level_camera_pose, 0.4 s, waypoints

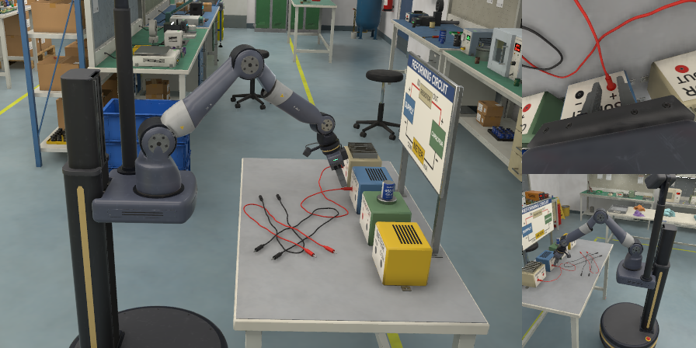R 305 780 1935, 38 93 2, -3 0 100, 30. Base. Camera 853, 1 37 93, 100 -3 0
R576695734538593502497500600030 B500500500

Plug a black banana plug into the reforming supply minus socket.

R562687734533593518452500588030
